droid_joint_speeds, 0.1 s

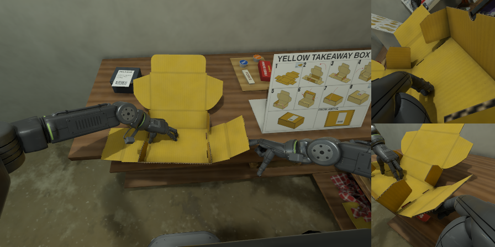R joints 28 87 -67 122 99 -18 11, 352 -239 887, -22 55 -80, 96 26 -8, 81, tips 13 -10 103, 20 89 104, 6 89 105, -8 34 56, -18 33 50. L joints 68 35 -98 86 103 -37 -50, 487 54 832, 1 -4 -100, -7 100 -4, 81, tips 13 11 103, 20 -89 104, 5 -90 105, -8 -33 56, -17 -32 51. Torso joints 758. Base. Head -5 53. Camera 121 -6 1420, 60 -5 -80, -8 -100 0

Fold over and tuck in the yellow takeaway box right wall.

[-0.15, -0.19, 0.25, 0.43, -2.85, -0.40, 3.07, 0.00, 0.000, 0.000, 0.000, -0.010, -0.010, 0.000, 0.000, 0.000, 0.000, 0.000, 0.000, 0.000, 0.000, 0.000, 0.000, 0.00, 0.00, 0.00, 0.00, 0.00, 0.00, 0.00, 0.09, 0.000, 0.006, -0.010, 0.000, 0.000, 0.000, 0.000, 0.000, 0.000, 0.000, 0.000, 0.000, 0.000, 0.000, 0.000, 0.000, 0.000, 0.000, 0.00, 0.00, 0.00]
